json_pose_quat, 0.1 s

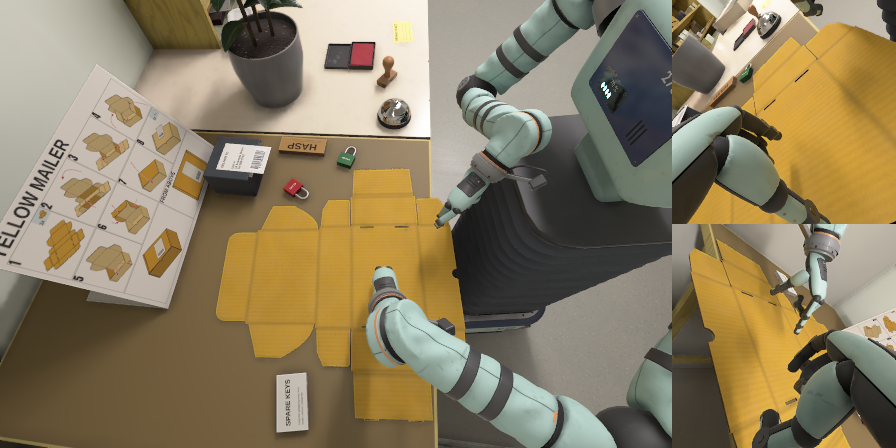R 316 77 61, 14 8 -99, 83 54 16, 29, tips 13 11 91, 13 68 91, 5 36 62. L 464 215 41, 0 0 -100, -12 99 0, 60, tips 13 11 103, 13 -88 104, 5 -36 63. Base. Camera 520 371 680, 5 -44 -90, -100 4 -7
{"right": {"position": [0.316, 0.077, 0.061], "rotation": [0.040, 0.475, 0.876, 0.070], "gripper": 0.029, "thumb": [0.013, 0.011, 0.091], "index": [0.013, 0.068, 0.091], "middle": [0.005, 0.036, 0.062]}, "left": {"position": [0.464, 0.215, 0.041], "rotation": [0.002, 0.058, -0.998, 0.002], "gripper": 0.060, "thumb": [0.013, 0.011, 0.103], "index": [0.013, -0.088, 0.104], "middle": [0.005, -0.036, 0.063]}, "base": [0.000, 0.000, 0.000]}

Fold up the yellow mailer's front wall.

{"right": {"position": [0.309, 0.087, 0.030], "rotation": [0.040, 0.463, 0.882, 0.076], "thumb": [0.013, 0.010, 0.090], "index": [0.013, 0.068, 0.092]}, "left": {"position": [0.463, 0.215, 0.037], "rotation": [0.001, 0.059, -0.998, 0.001], "thumb": [0.013, 0.010, 0.103], "index": [0.013, -0.089, 0.104]}}
